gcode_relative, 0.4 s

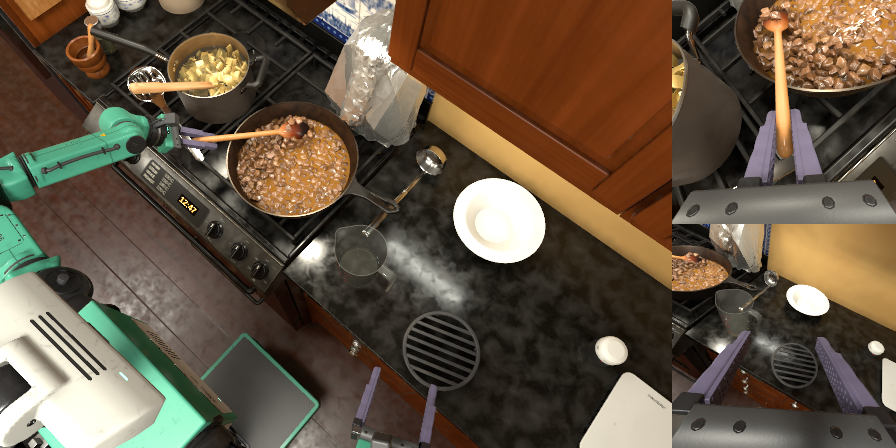R 347 -300 332, 81 28 -51, 40 -91 13, 80. L 507 406 110, 64 -30 -71, -57 -80 -18, 15. Camera 255 -239 1097, 28 24 -93, 66 -75 0

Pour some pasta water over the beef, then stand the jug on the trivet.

T2 G91 G1 X0.0 Y0.1 Z-1.5 A-1.3 B-2.2 C0.0 S0.0
